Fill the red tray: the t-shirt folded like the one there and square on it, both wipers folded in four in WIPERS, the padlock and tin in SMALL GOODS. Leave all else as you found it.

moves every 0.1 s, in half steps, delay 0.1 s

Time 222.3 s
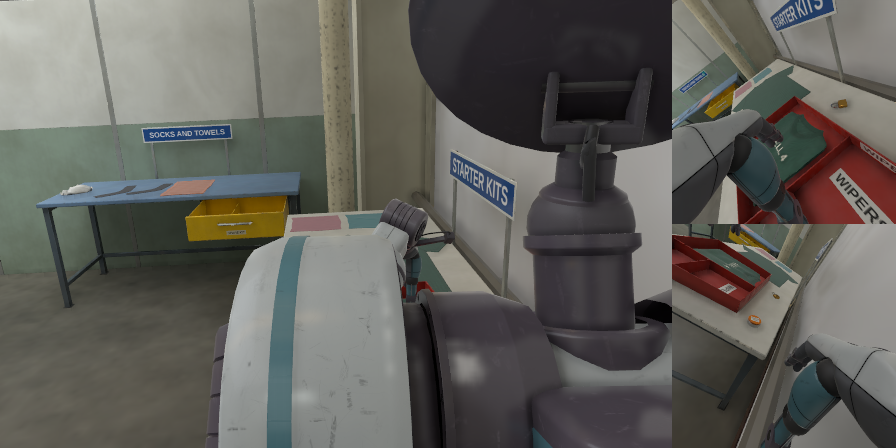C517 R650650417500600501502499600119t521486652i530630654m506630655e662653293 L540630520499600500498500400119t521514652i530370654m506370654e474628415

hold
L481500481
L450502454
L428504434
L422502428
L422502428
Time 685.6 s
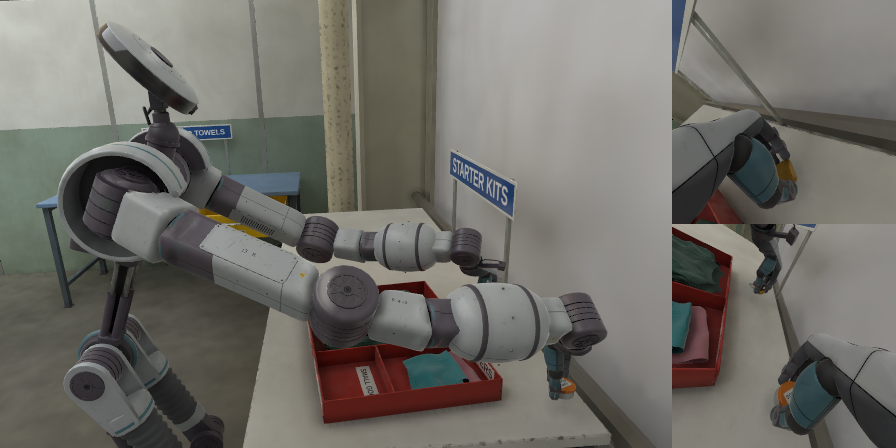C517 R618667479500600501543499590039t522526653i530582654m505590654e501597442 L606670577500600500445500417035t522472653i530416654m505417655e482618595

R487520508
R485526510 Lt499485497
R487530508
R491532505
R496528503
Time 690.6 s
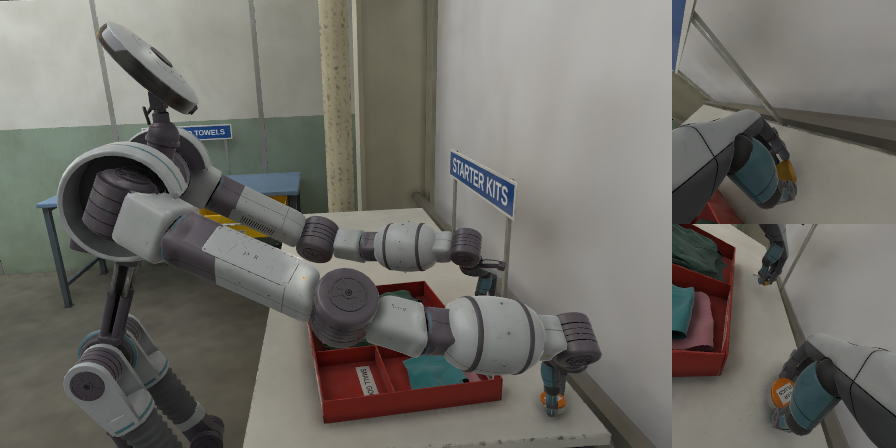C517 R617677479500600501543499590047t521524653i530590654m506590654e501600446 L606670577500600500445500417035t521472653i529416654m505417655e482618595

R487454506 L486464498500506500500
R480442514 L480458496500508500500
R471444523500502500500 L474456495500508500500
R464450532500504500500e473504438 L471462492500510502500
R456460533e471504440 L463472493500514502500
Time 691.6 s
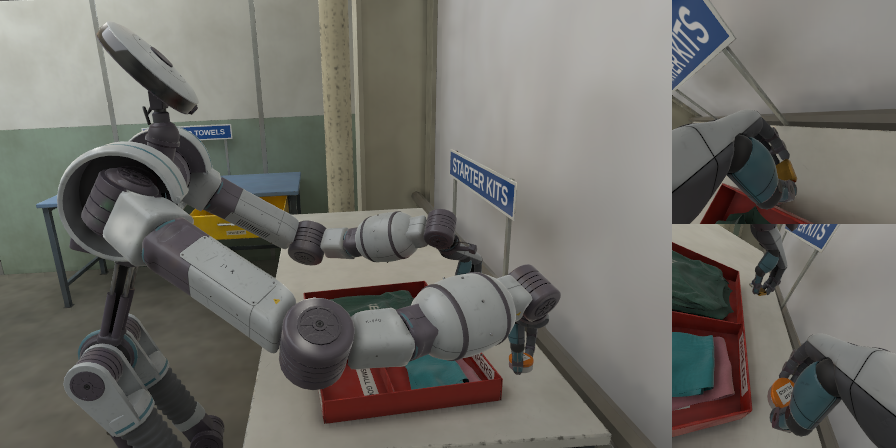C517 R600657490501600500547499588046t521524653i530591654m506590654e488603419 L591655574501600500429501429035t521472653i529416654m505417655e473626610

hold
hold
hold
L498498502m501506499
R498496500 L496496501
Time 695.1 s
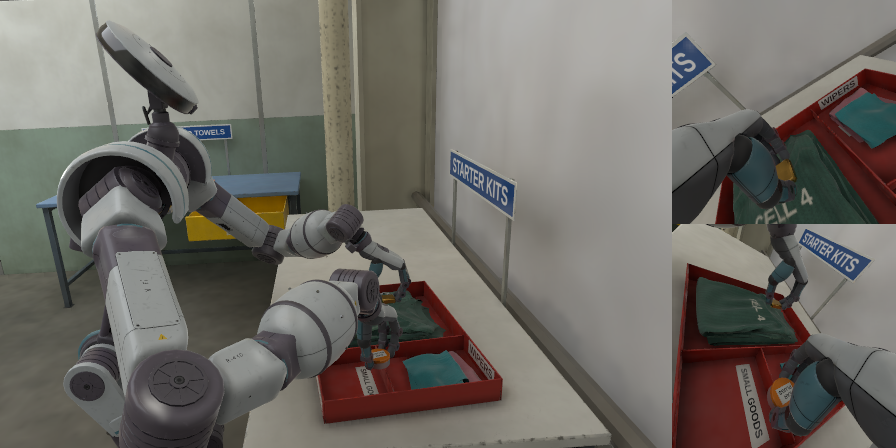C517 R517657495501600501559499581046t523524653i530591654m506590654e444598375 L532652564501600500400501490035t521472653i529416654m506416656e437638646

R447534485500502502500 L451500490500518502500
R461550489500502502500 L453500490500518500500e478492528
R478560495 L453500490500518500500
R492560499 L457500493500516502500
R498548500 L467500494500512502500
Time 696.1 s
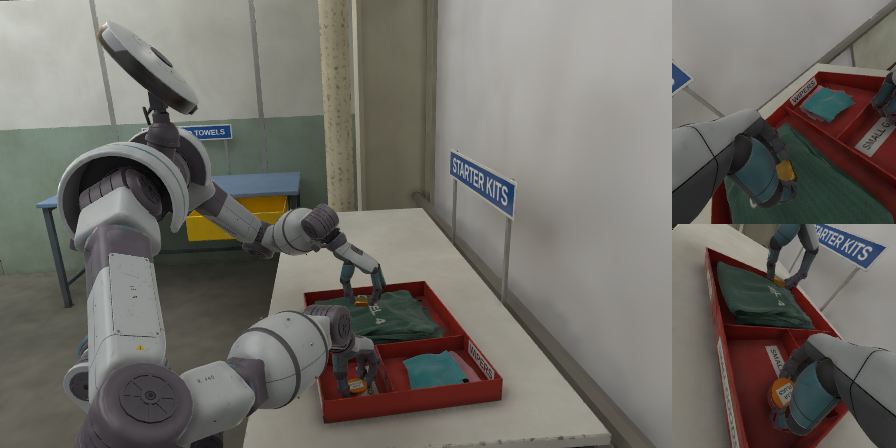C517 R505674492500600501561499579046t522524653i530591654m506590654e435600372 L514652561500600500401500513035t522472653i530416654m506417655e428636655

hold
hold
R502500498
L502500498
hold
hold
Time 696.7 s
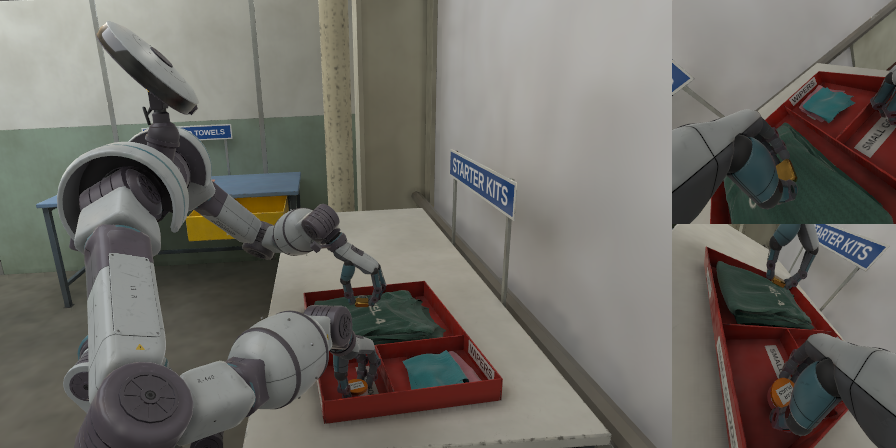C517 R505674492501600501561499579046t522524653i530591654m506590654e435600372 L514652560499600500401499513035t522472653i530416654m506417655e428636654

hold
R498506500
R498512500
R500514500
R502512500
hold
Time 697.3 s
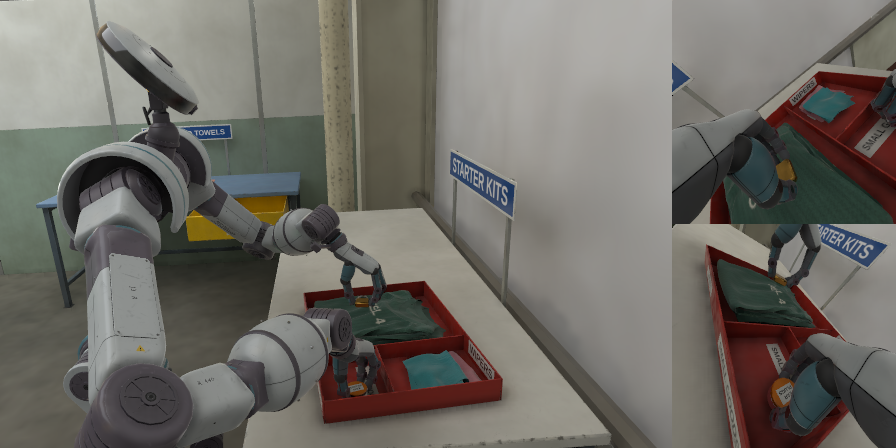C517 R505676492500600501561499579046t522524653i530591654m506590654e435600372 L514652560499600500401499513035t522472653i530416654m506417655e428636654

hold
hold
R500504500
R500506500
Lt500485496
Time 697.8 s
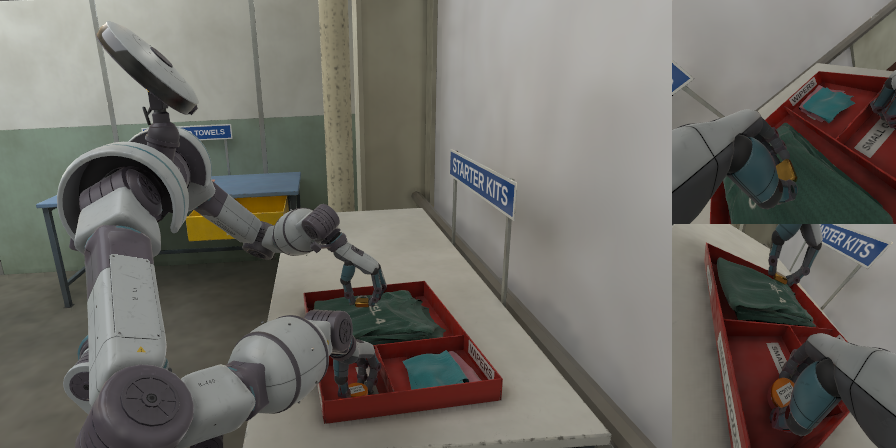C517 R505677492500600501561499579046t521524653i530591654m506590654e435601372 L514652560499600500401499513035t522472653i530416654m506417655e428636654

Rt501507499i499496500m500498500
Rt500502500i500499500m500499500
Rt500499500i500501500m500501500
hold
Rt500499500i500501500m500501500
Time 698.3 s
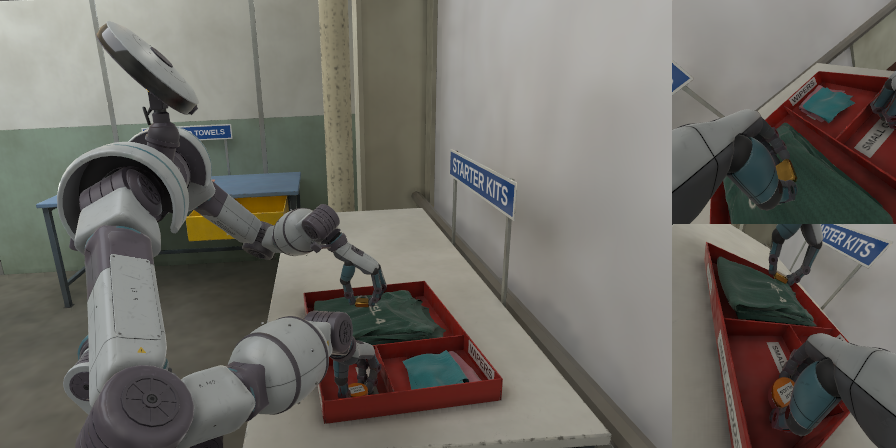C517 R505678492500600501561499579047t521523653i530591654m506590655e435601372 L514652560499600500401499513035t522472653i530416654m506417656e428636654

Rt500499500i500501500m500501500
Rt500496500i500503500m500503500
Rt500492500i500507500m500508500
Rt500494500m500508500
hold
Ri500502500
hold
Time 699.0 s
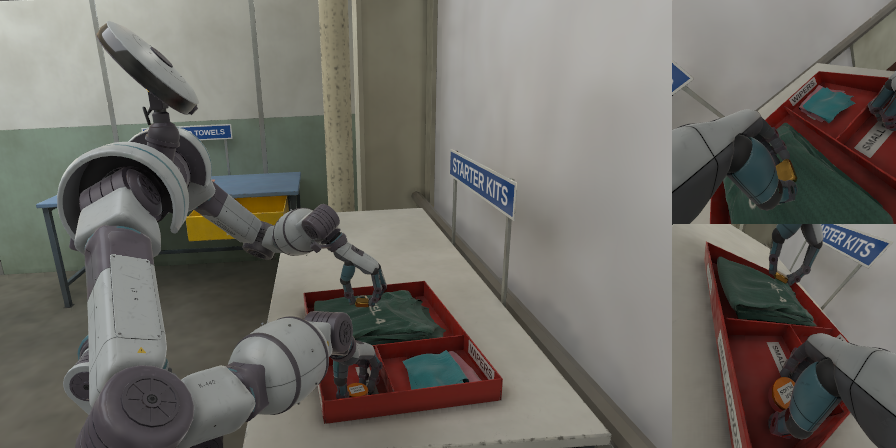C517 R505678492501600501561499579063t521516653i530599654m506600655e435601372 L514652560499600500401499513035t522472653i530416654m506417656e428636654

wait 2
R500490500
R500476500
R500460500
R500452500
R500448498500502500500
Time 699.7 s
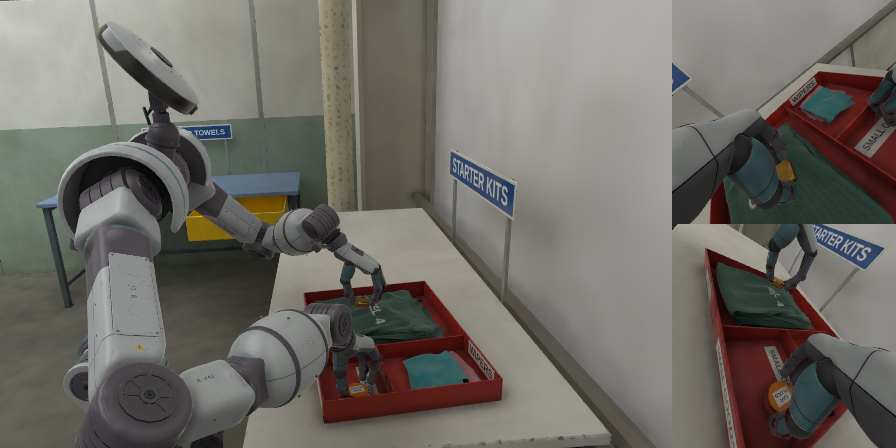C517 R505672492501600501561499579064t521516653i530599654m506600655e435599372 L514652560499600500401499513035t522472653i530416654m506417656e428636654

R500448496 L498498498t499485497m500507497
R501450488500504500500 L495498489
R503454478500506500500 L491498477
R504456470500506500500 L485500462
R504458468500506500500 L480500451
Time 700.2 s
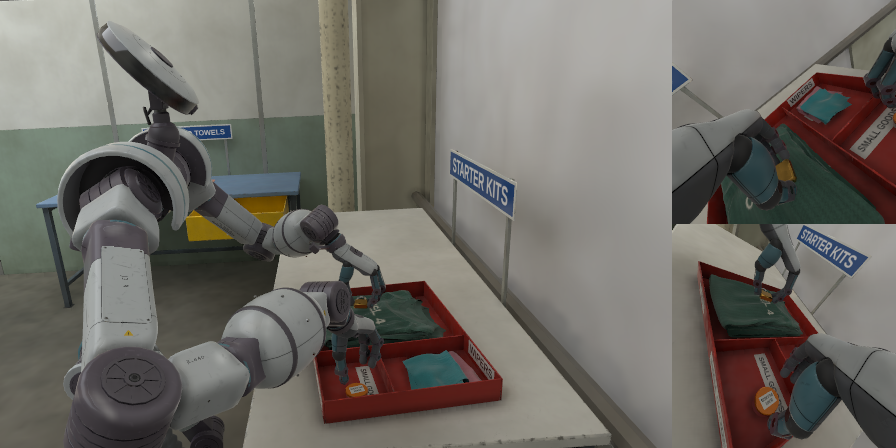C517 R506659489501600501564499577064t521516653i530599654m506600655e435592369 L513652557499600500401499513035t521472653i530416654m505417655e429637653

R506460467500512502500 L479500445
R508460467500516502500 L481500445
R512460467500518500500 L483500445
R512462465500518500500 L483502445e521516458
R515464464500518500500 L483502443e521514458
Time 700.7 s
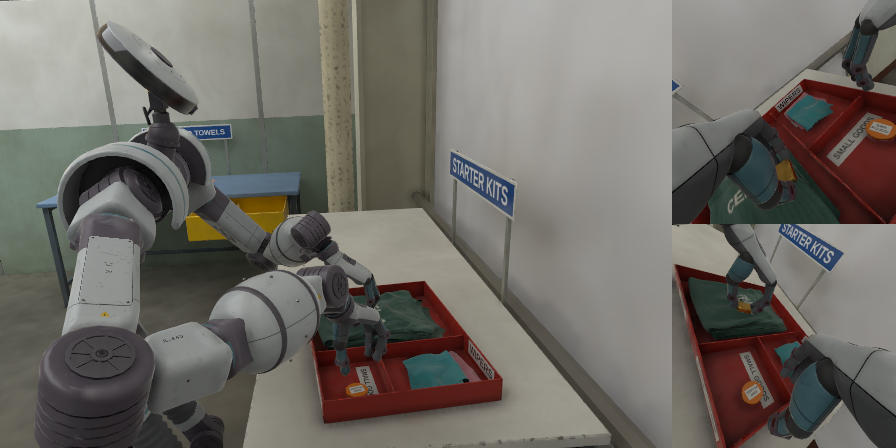C517 R507649481500600501572499570064t521516653i530599654m506600655e430582364 L508652544499600500401499513035t521472653i530416654m505417655e433643642

R515464464500518500500 L483502443e522516454
R517468462500518500500 L485504442e520518452
R519468462500518500500 L489504444
R521470460498518500500 L491504444
R521474460498516500500 L493508445
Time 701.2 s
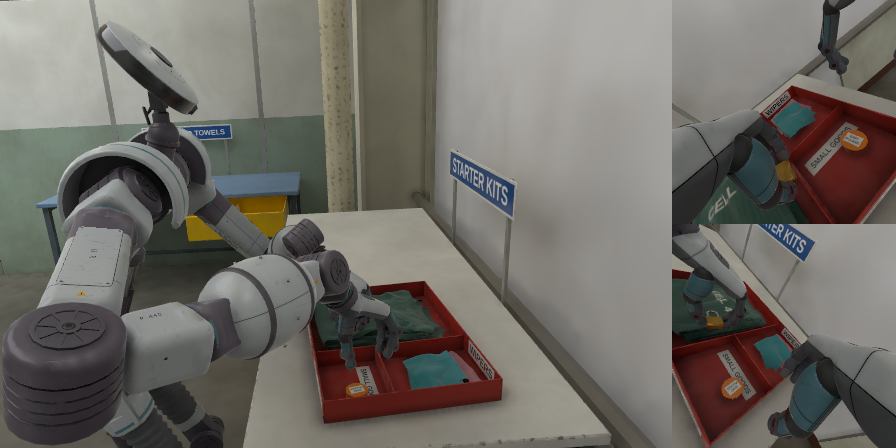C517 R512639470500600501583499555064t521516653i530599654m506600655e426572361 L504653528500600500401500513035t521472653i530416654m505417655e439647630

R521474458500516500500 L493514443
R523476459500516500500 L495520445
R523478459500516500500 L496528451
R523480461500516500500 L497536459e499510476
R520484468500512500500 L497546473e491510491
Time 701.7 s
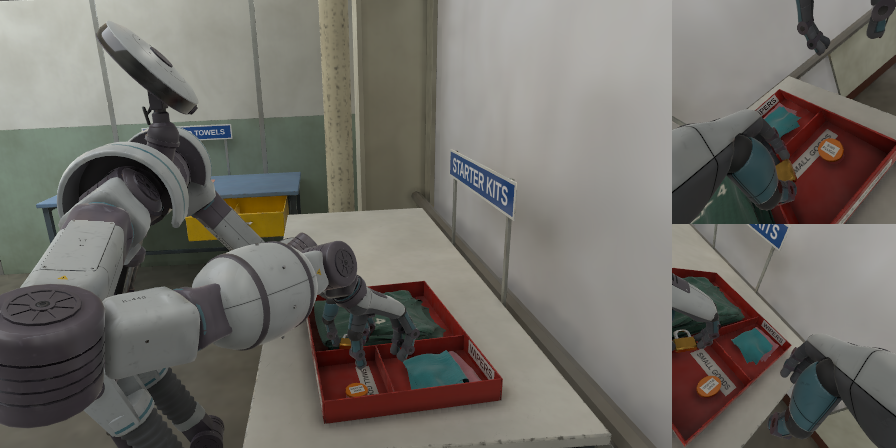C517 R518633459500600500591500542064t521516653i530599654m506600655e422565359 L502659513499600500401499513035t521472653i530416654m505417655e441651617

R515490476500508500500 L499552490e481512504
R508496487 L500556498e474512511
R502496496498502500500 L502554500e474510511
L500546500e479508509
R500502502500500500500 L498532500e485506508
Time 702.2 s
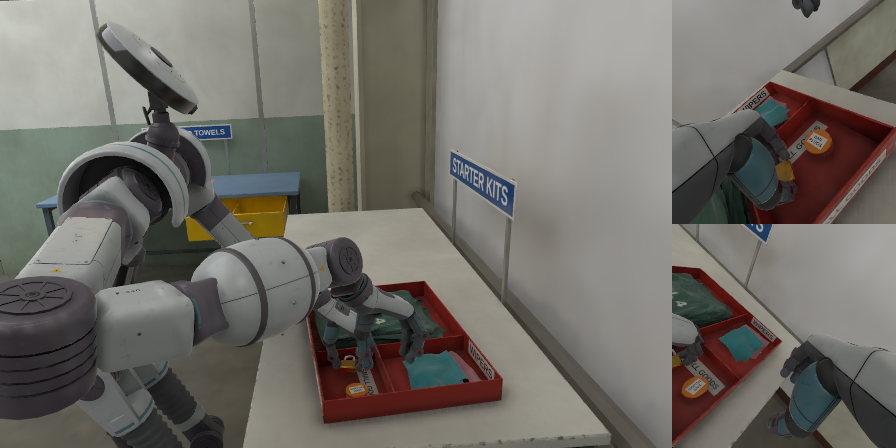C517 R521631454500600500593500537064t521516653i530599654m506600655e421562359 L502673511499600500401499513035t521472653i530416654m505417655e437654617

L500514500
hold
hold
hold
L500504500
L500510500
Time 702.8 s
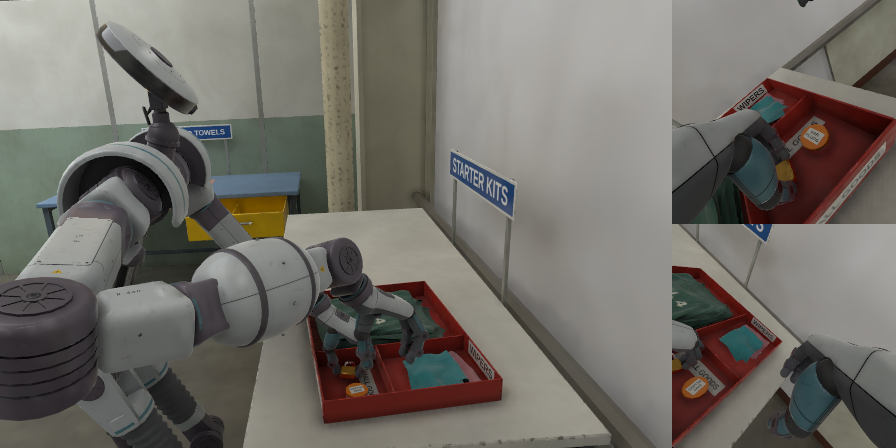C517 R521631455500600500593500537064t521516653i530599654m506600655e421563359 L502676511500600500401500513035t521472653i530416654m505417655e435655618

L500512498
L500510498
hold
L500504500
hold
L500504500500500500500
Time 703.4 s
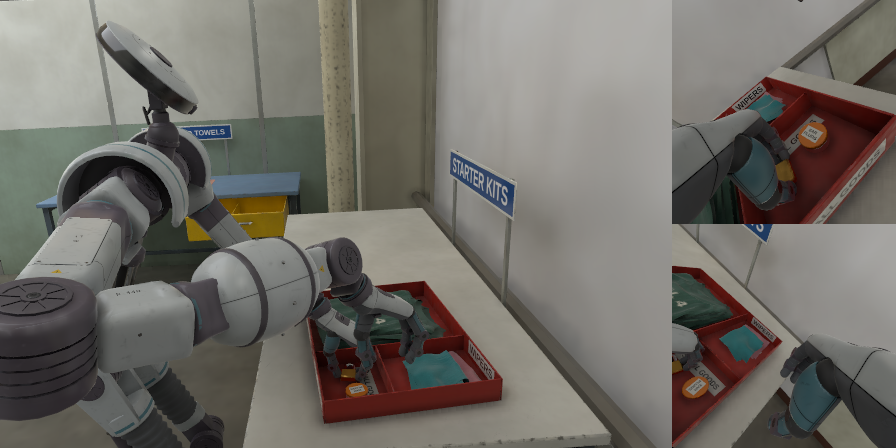C517 R521631455500600500593500537064t521516653i530599654m506600655e421563359 L502678511500600500401500513035t521472653i530416654m505417655e434655617

hold
L500500500
Lt501489498i500506499m501505498
Lt500496500i500502500m500502500
Lt500501500i500499500m500499500
L500500500
Li500499500m500499500
Lt500501500i500499500m500499500
Lt500503500i500497500m500497500
Lt500506500i500493500m500491500
Li500493500
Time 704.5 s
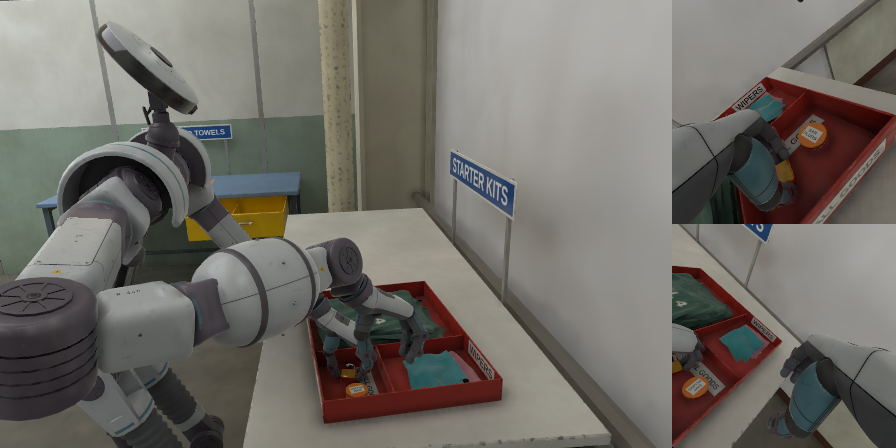C517 R521631455500600500593500537064t521516653i530599654m506600655e421563359 L502678511500600500401500513039t521474653i530414655m505415655e434655617

Lt500502500
Lt501499500m501498500
hold
hold
Lt500499500
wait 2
L500484500
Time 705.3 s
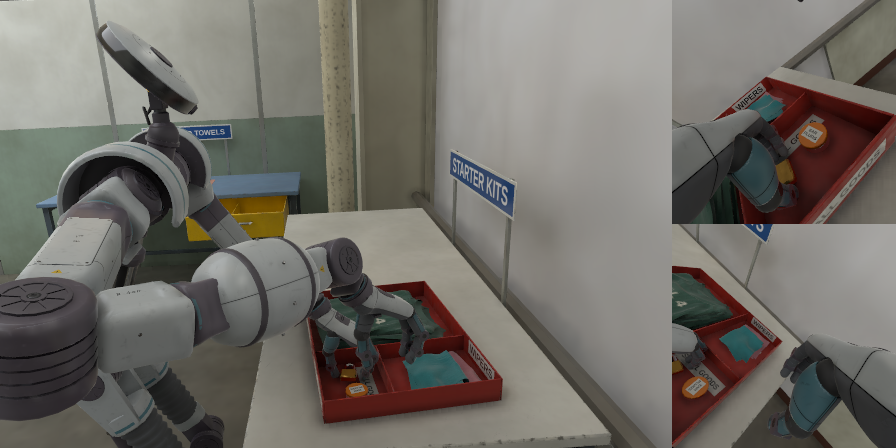C517 R521631455500600500593500537064t521516653i530599654m506600655e421563359 L502678511500600500401500513050t521477653i530407655m506406655e434655617

L500466500
L500444500
L500432502e531486492
L499426510e535482496
L498428520e528482503
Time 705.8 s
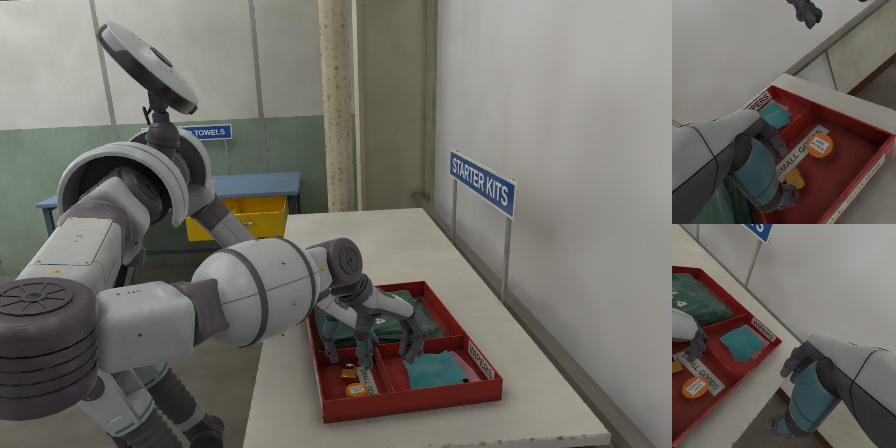C517 R521631455500600500593500537064t521516653i530599654m506600655e421563359 L502666511500600500401500513050t521477653i530407655m506406655e438654616

L496436534e518482514
L498442546e513480528
L499450556e505482537
L500456563t500502500i500498500m500499499e501480544
L502464565t500505500i500494500m500495499e494480552
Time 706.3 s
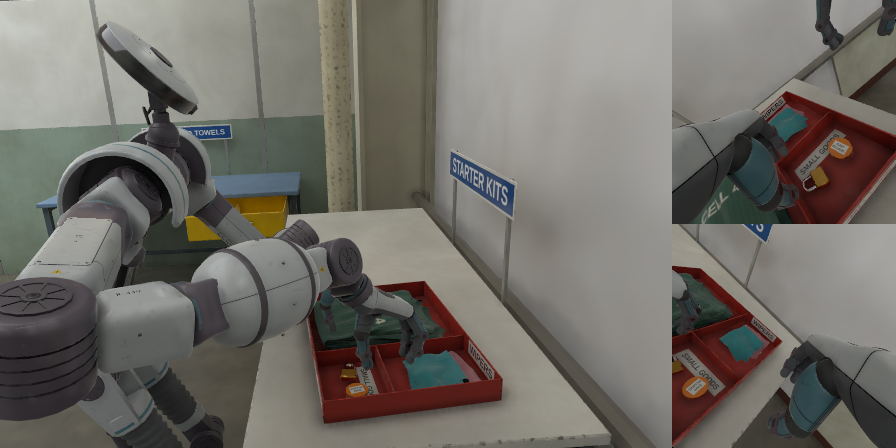C517 R521631455500600500593500537064t521516653i530599654m506600655e421563359 L502650522500600500401500513050t521477653i530407655m506406655e442649622

L502468569t500506500m500494500
L501474571
L501476571
L501478573
L501480573500502500500e474472567
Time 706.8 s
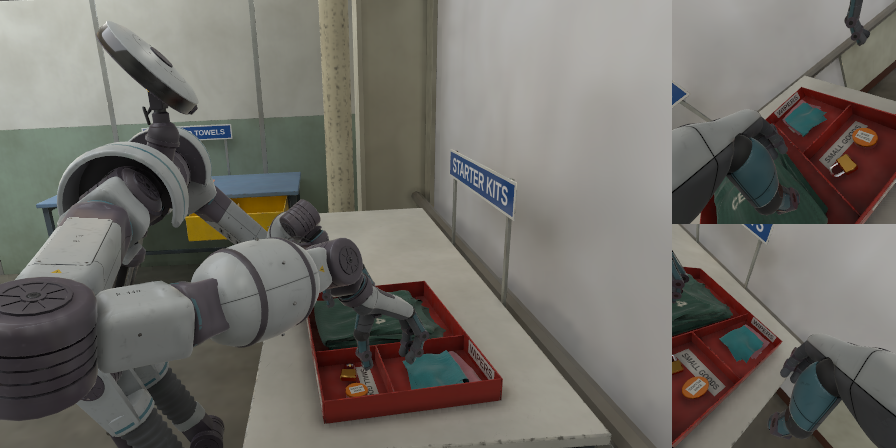C517 R521631455500600500593500537064t521516653i530599654m506600655e421563359 L502642541500600500401500513062t521483653i530401655m506401655e438644636

L503484575e469468569
L503484575e466468564
L501484575
L501488575
L501490575
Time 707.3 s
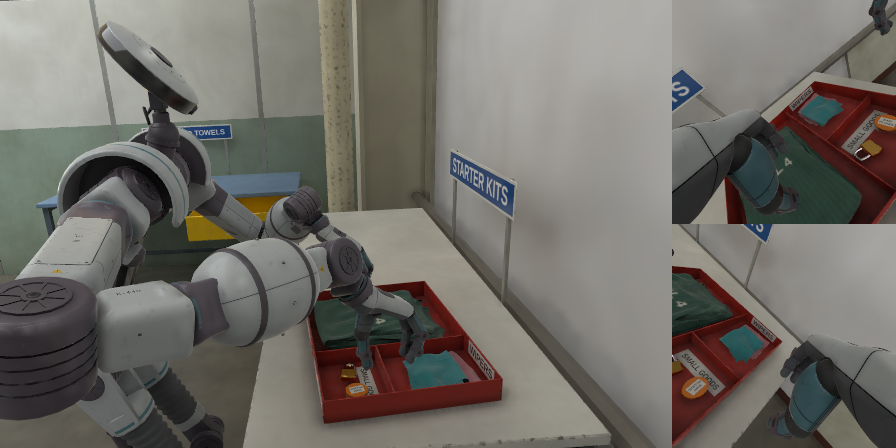C517 R521631455500600500593500537064t521516653i530599654m506600655e421563359 L502638561500600500401500514062t521483653i530401655m506401655e429636654

L501490575
L501490575
L501490575
L499490574
L497492576
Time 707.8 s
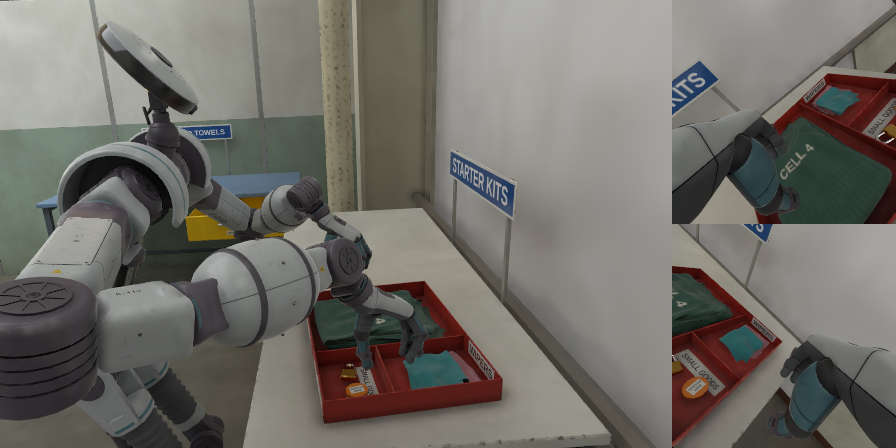C517 R521631455500600500593500537064t521516653i530599654m506600655e421563359 L502635580500600500401500514062t521483653i530401655m506401655e416627669

L497492576e443444555
L497492576e443440553
L497492576e441440549
L497494574e442438543
L497494574
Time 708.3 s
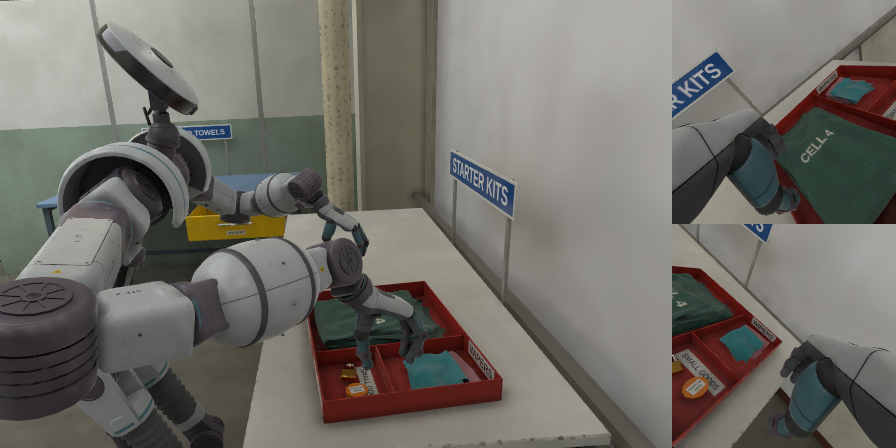C517 R521631455500600500593500537064t521516653i530599654m506600655e421563359 L501633601500600500401500514062t521483653i530401655m506401655e401612684

L497494576
L495494576
L495494576
L495496576
L494498578
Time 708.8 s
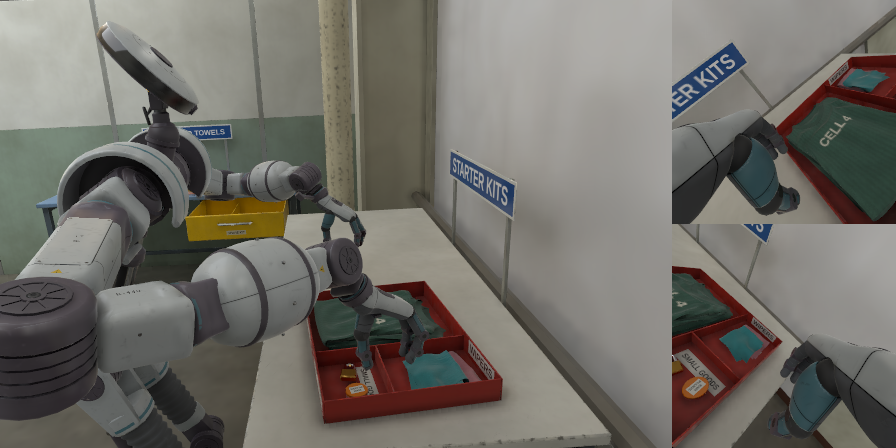C517 R521631455500600500593500537064t521516653i530599654m506600655e421563359 L500631621500600500401500514062t521483653i530401655m506400655e385593694

L495498576
L495498572
L495498558
L497498544
L499500524
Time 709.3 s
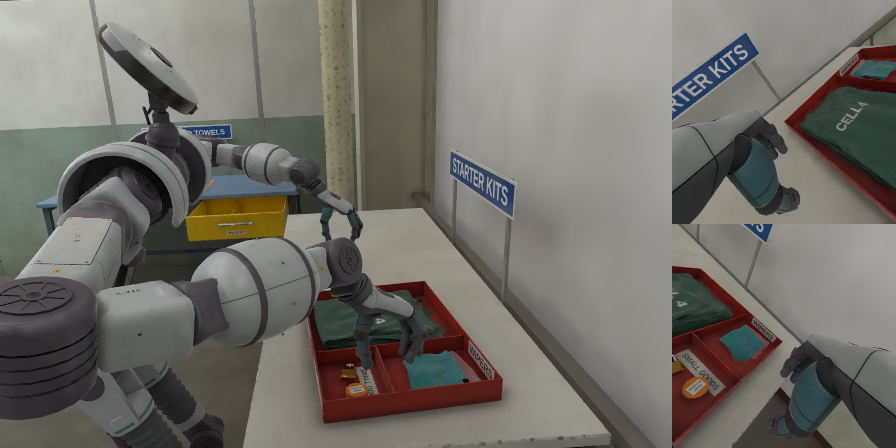C517 R521631455500600500593500537064t521516653i530599654m506600655e421563359 L499631638500600500401500514062t521483653i530401655m506400655e375560700

hold
hold
hold
hold
hold
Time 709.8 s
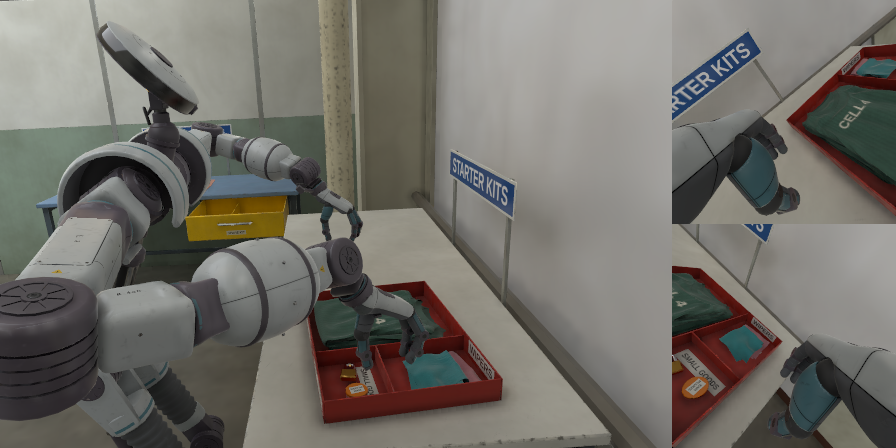C517 R521631455500600500593500537064t521516653i530599654m506600655e421563359 L499631641500600500401500514062t521483653i530401655m506400655e375549700

hold
L500500500
hold
hold
hold
hold
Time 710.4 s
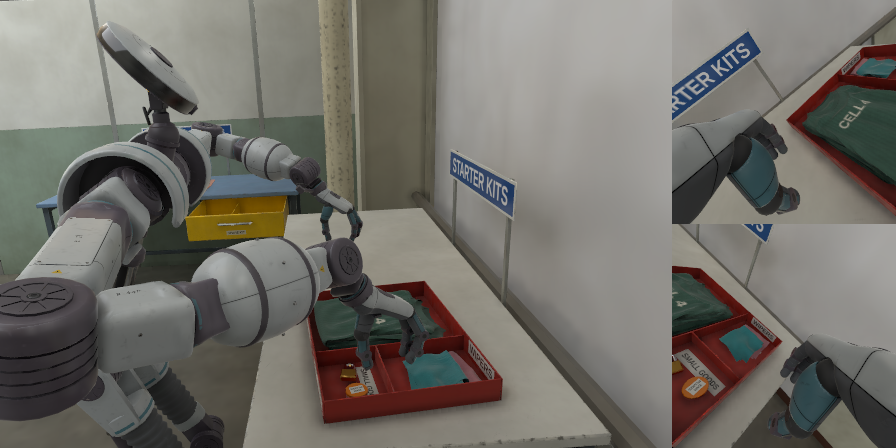C517 R521631455500600500593500537064t521516653i530599654m506600655e421563359 L499631641500600500401500514062t521483653i530401655m506400655e375549700

hold
hold
hold
hold
hold
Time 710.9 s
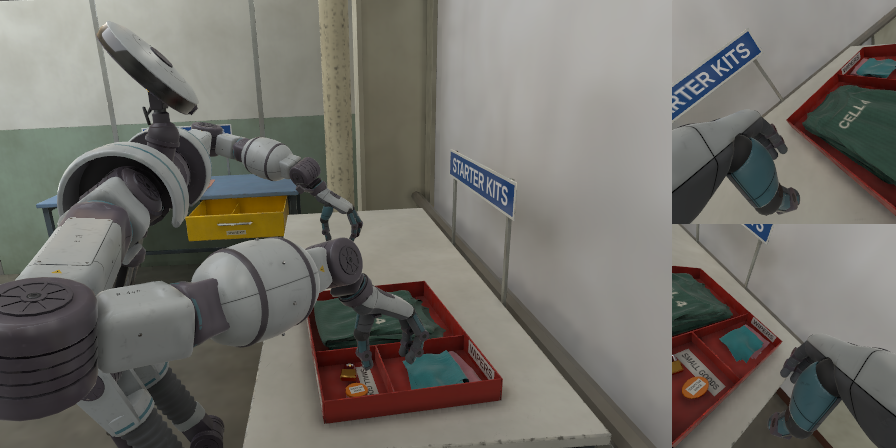C517 R521631455500600500593500537064t521516653i530599654m506600655e421563359 L499631641500600500401500514062t521483653i530401655m506400655e375549700

done
